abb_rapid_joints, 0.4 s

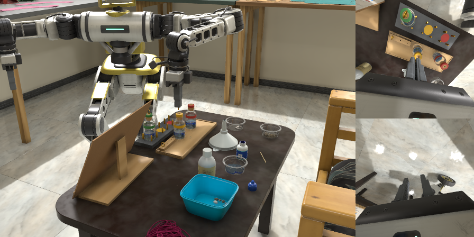R joints 76 77 -65 118 -88 102 -79, 361 -339 172, 0 -1 -100, -86 -51 0, 30. L joints 108 57 -110 103 98 -83 119, 444 279 143, 1 -1 -100, -97 25 -1, 2. Torso joints 31. Base. Camera 1608 360 586, -92 -7 -39, -7 100 -1
T_ROB_R: MoveAbsJ [75.6,76.9,-64.6,118.5,-87.8,101.6,-79.4], vmax, fine, tool0;
T_ROB_R: g_MoveTo 30.4;
T_ROB_L: MoveAbsJ [107.9,57.1,-110.2,102.5,98.4,-82.6,118.7], vmax, fine, tool0;
T_ROB_L: g_MoveTo 2.3;
Set_torso [31.2];
Set_base [0.0,0.0,0.0];

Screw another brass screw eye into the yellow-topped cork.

T_ROB_R: MoveAbsJ [75.7,76.9,-64.5,118.4,-87.8,101.7,-79.3], vmax, fine, tool0;
T_ROB_L: MoveAbsJ [108.1,59.1,-109.7,104.2,98.2,-83.6,148.2], vmax, fine, tool0;
T_ROB_L: g_MoveTo 0.3;
Set_base [0.1,0.0,0.0];
